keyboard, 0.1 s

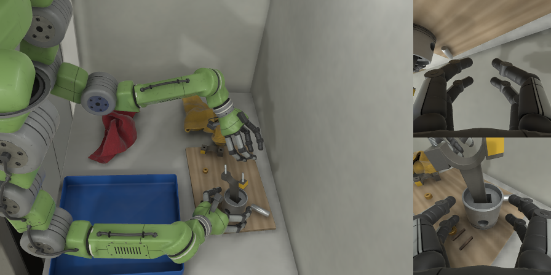R 167 954 690, 56 39 73, 80 -1 -61, 85, tips 19 -51 147, 18 51 147, -18 50 147, -18 -50 147. L 229 899 848, 60 73 -34, 49 0 87, 30, tips 18 23 146, 18 -23 147, -18 -23 147, -18 23 147. Base. Camera 1011, 7 71 70, 99 -10 0

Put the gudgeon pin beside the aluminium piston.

R> d2 f1 w2 k1 j1 x8
